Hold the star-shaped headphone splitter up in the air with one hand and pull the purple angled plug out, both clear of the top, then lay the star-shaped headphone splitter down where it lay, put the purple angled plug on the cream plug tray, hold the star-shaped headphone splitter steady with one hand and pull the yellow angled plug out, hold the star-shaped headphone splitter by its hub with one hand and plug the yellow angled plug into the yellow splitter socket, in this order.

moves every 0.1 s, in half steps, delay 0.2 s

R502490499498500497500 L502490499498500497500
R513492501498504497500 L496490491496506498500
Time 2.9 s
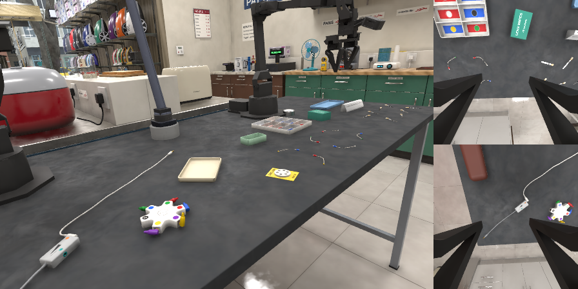C519 R427517318499600501576500565066 L604517471499600501575500566066

R531496502498510497500 L491492480493514500500
R559502507498520497500 L480492458488526501500
R585512513498530497500 L472494436484540502500
R604522522498538497500 L458492412480558502500
R617532530498544497500 L439488393475574503500
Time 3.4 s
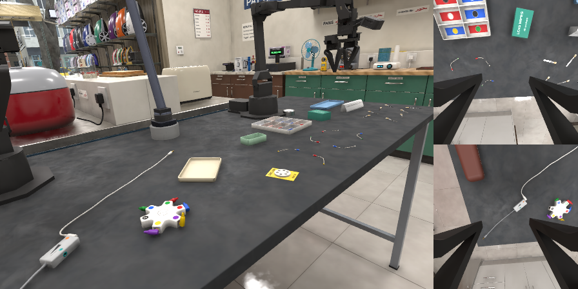C519 R431518319499600501580500559066 L603517469498600498580503559066

R622536541498548497500 L425484384471584504500
R622534551498548497500 L415484379468590503500
R622538558498548497500 L409484381467592501500
R621542564498546497500 L402484383467592501500
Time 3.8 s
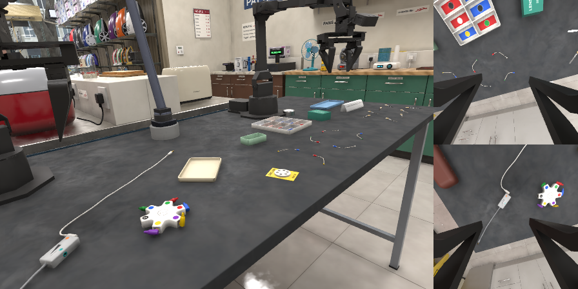C519 R449524325499600501594501533066 L592516452492599487598510516066

R616552567498546497500 L396482387464590501500
R607560571498544497500 L391480394463590499500
R583572566499536498500 L386478404461588501500
R559584556497528500500 L383476414461584501500
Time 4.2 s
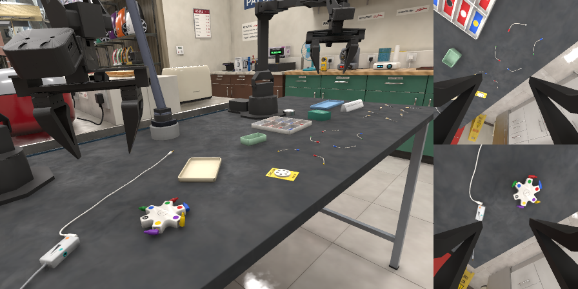C519 R464532334499600501600501509066 L579515437483596478595510470066

R534582537499516498500 L392478427466574500500
R514572520500508500500 L407480441470558499500
R503550508500504500500 L434484459478540501500
R501526502 L462486473
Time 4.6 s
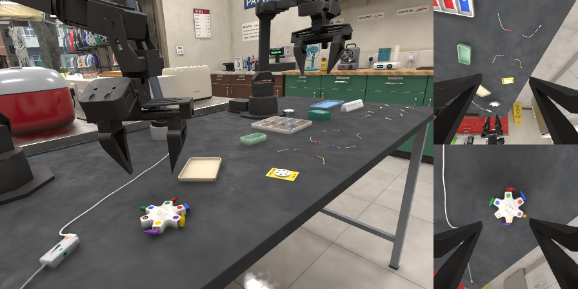C519 R473545342499600501600502494066 L562514425471591471572501431066

hold
hold
hold
R503500500 L497486492
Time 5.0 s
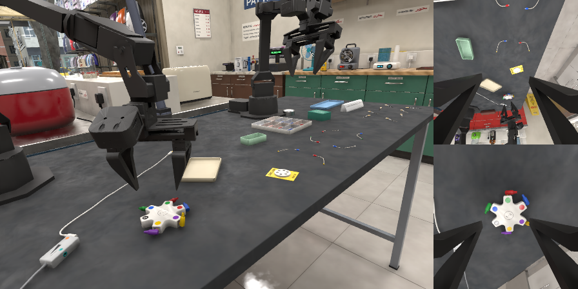C519 R473550342498600501600502493066 L556513421467590470563497422066

R508512497
R513528491499500496500
R514542492
R510548493498498497500
R507546495499498498500
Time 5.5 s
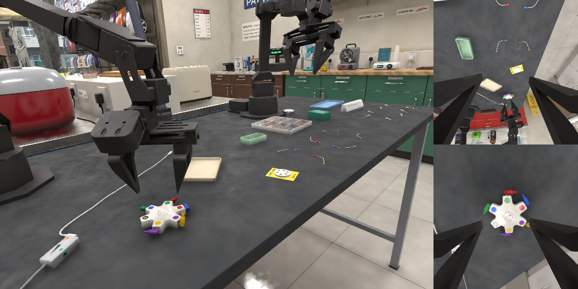C519 R474553342498600501600502493066 L556513421467590470563497422066

R505542497
R503532498
R502524499
hold
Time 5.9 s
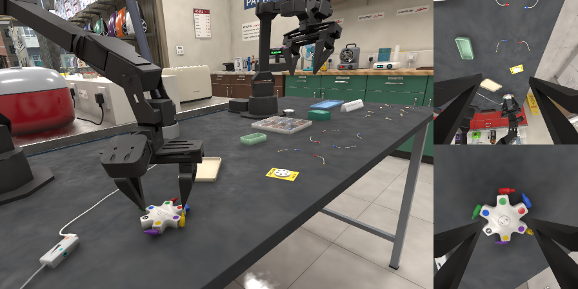C519 R475560341499600501600501493066 L556513421467590470562497422066

hold
R502500499
hold
hold
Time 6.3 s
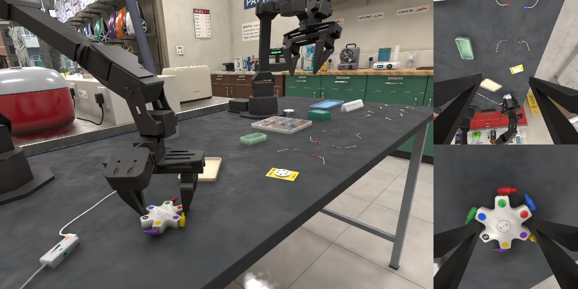C519 R475563341499600501600501493066 L556513421467590470562497422066

R502498499499500498460
R502498499499500498460
R502496499499500498460
R502496499499500498490
R504480499499500496490 L494486492494504499460
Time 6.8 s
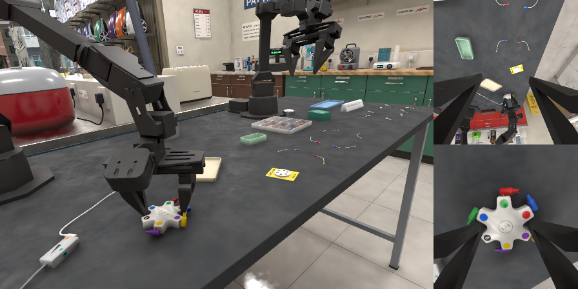C519 R475563341499600501600501493058 L556513421467590470562497422066

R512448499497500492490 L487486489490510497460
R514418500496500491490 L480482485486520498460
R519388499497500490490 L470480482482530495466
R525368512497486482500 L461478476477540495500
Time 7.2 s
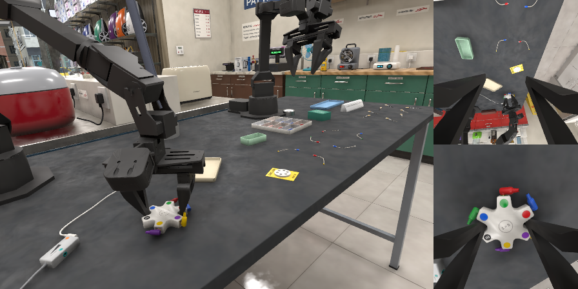C519 R474563342498600501600502493056 L555513421467589470560496420047

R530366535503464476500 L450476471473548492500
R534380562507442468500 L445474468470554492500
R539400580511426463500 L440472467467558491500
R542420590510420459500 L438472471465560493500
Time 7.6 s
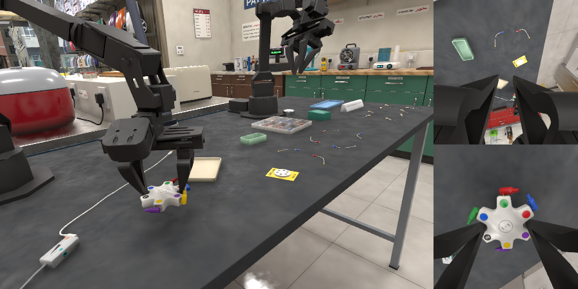C519 R476550344502600503600498504056 L549512418463588469541485410018

R540434594508418455500 L437472476464560494500
R540440594504420453500 L433472479464558494500
R539440593503420452500 L431474478463558492500
R537440591499422450500 L428474478463556492500
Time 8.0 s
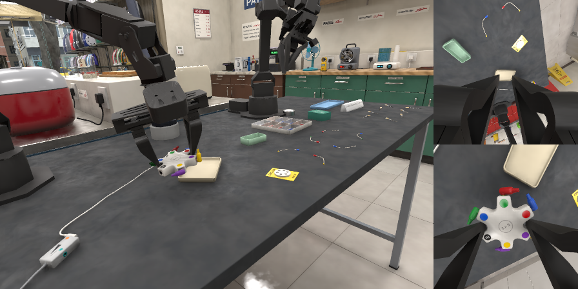C519 R482543358515598514587480545056 L540510414456584468508468406018

R536442592496422446500 L428474478461556493500
R533442589494424443500 L426472479461556493500
R531438589490426441500 L426474479458556493500
R526436585486428439500 L423476478458556493500
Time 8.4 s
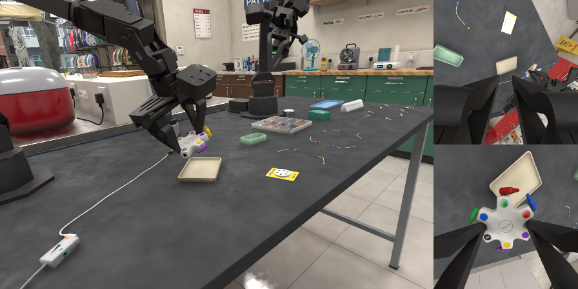C519 R487539372529592525552463577056 L530508412450580468477452415018

R523434581485430437500 L420480481457556494500
R518434578481434435500 L416486478459552494500
R513436574478436435500 L414496475462546495500
R510438569474442435500 L420510473470536496500
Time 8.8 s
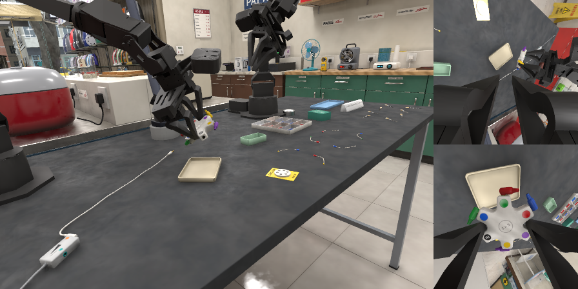C519 R491535384542584535504460592056 L519507409444576468451438439018

R508440563472446436500 L433526479
R505442553473456441500 L448532483491510501500
R502446540477466450500 L461528486
R501452529483478463500 L469524490
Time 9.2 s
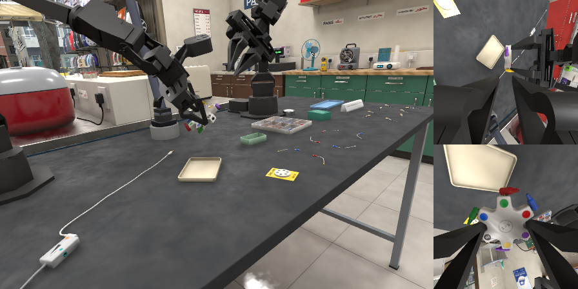C519 R492531395554574540462479590055 L508510406440574469439433458018

L476518490
L481510494
hold
hold
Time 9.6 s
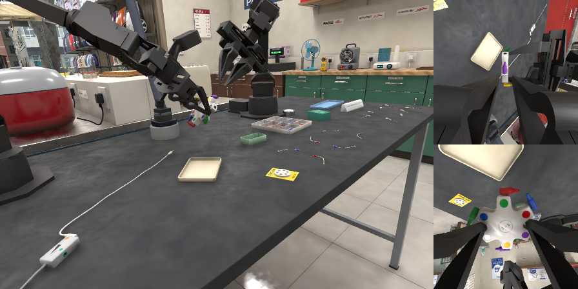C519 R492529399560569541448494585055 L503515404439573469439432459018

hold
hold
R501470502500500493500 L491500494502500506500
R501474502 L485506489504500509500
L480510485505500511500
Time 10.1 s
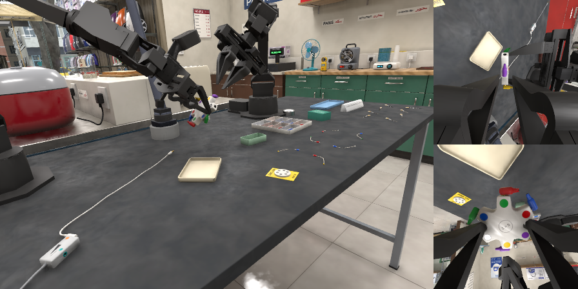C519 R492529399560568542448494585055 L503516404439573469439432459018

L478506486
L480502489500500507500
L481496491
L487492492
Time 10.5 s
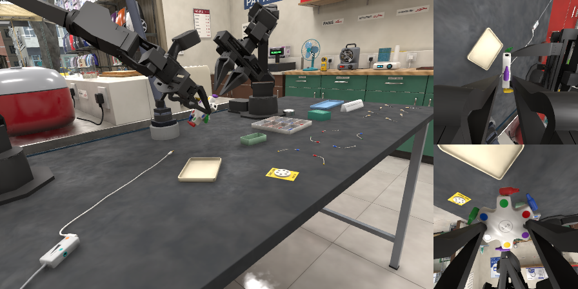C519 R492529399560568542448494585055 L500520403437572472442432456018

L490488493
L493486493497502502500
hold
hold
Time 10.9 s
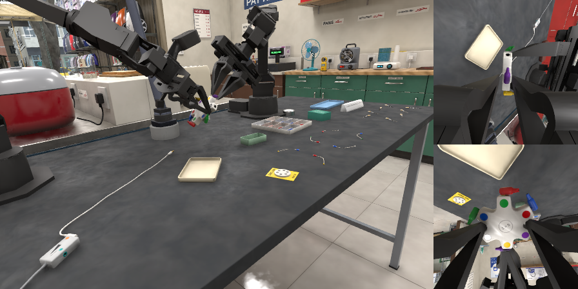C519 R492529399560568542448494585055 L499521402436572473443431455018

L495484496
hold
hold
L495484496497500502482
hold
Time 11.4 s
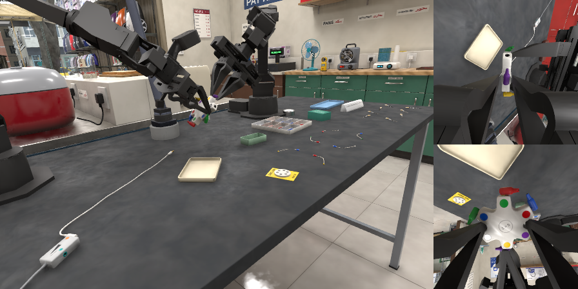C519 R492529399560568542448494585055 L499521402436572473442431455018

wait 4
R500482500499498496500 L509466499493498500500
R496486498498498497500 L522450499491496501500
R496488498496496498500 L526444499488496501500
R493490497 L530440501488494501500
L534436500
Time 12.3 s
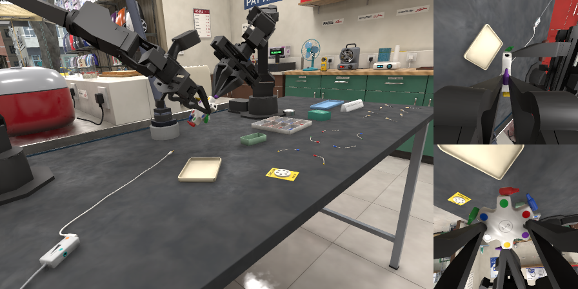C519 R492529399560568542448494585055 L499521402435571473443431455007

L538432502
R497486495499500498500 L536430506488496501500
R499480496499500496500 L532428511490498500500
R501474502501500494500 L522436514491500501500
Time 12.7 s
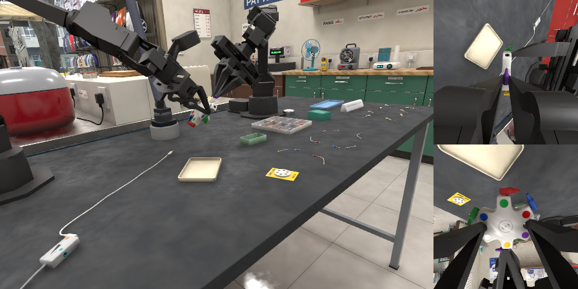C519 R492529399559569541447495585055 L500520402435571473443431455007

R502470503503502493500 L507442520
R503470505 L503444515491502501500
L504444512
hold
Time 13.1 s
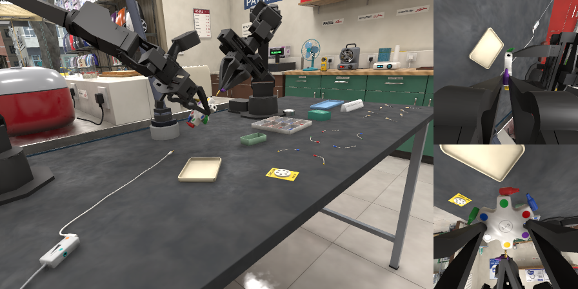C519 R492529399559569541447494585055 L503518404436572473443432455007

R504470502
hold
hold
R503480490507508503500 L507442507
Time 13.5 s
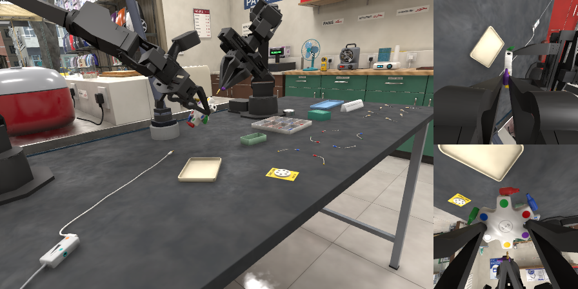C519 R492529399559569541448494585055 L503517404436572474442432455007

R503492480512516514500 L513438508491498501500
R505500465518528529500 L512446504496492501500
R505508452523540540500 L506460498503484500500
R503514442527552549500 L497480490513474501500
R497516433527560552500 L490496483518466502500
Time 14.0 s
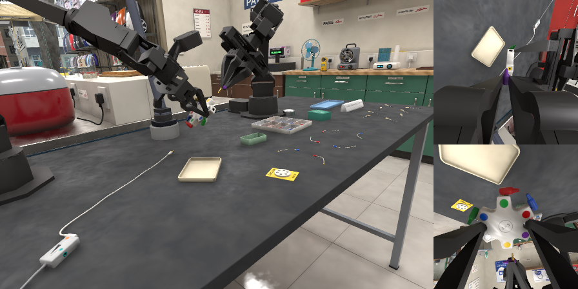C519 R491530396555573541458482589055 L504517405436573474443433452007

R494518426524566554500 L483512476523458501500
R491518418518570553500 L480526472524454500500
R489518412515572553500 L475526471524452500500
R486516407511574551500 L473524472523452501500
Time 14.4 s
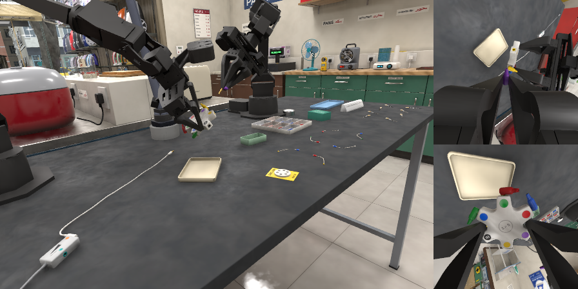C519 R490535385542584534505460592055 L503520402442577472457442431007

R482514405509578547500 L472524471521450502500
R478512403505580545500 L472526471520450503500
R475510402500582542500 L469526470518448505500
R474508401497582541500 L466524470516448506500
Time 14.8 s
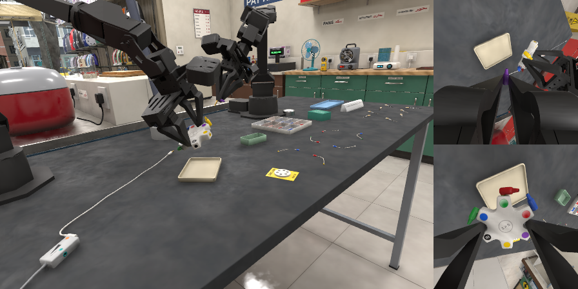C519 R487539373531592526548462579055 L500525399449581469476453415007

R475508402495582538500 L464524469515446507500
R474508404491584536500 L462524471513446508500
R469512404487584534500 L460524472511448509500
R466520407485584530500 L459524473510448510500
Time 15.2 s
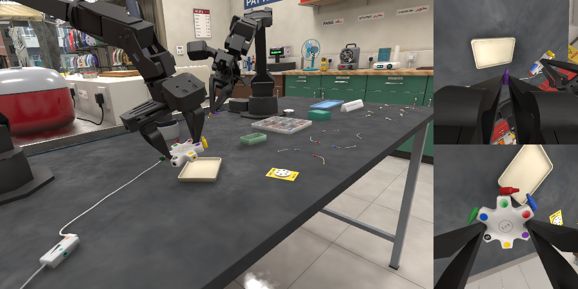C519 R482543358517598514585479548055 L496532395457583465504464407007

R466536417484574526500 L459530473508448511500
R469552429485562520500 L460536474506452513500
R479560453489540513500 L470544482504464509500
R490562475 L482550488502476506500
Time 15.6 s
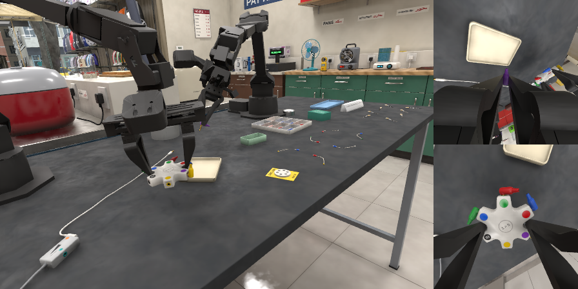C519 R476548345502600503600497506055 L490539392464585461534473410007

R496556491 L493544493
R500546497 L500538497
R502534499 L500522497
R503524500
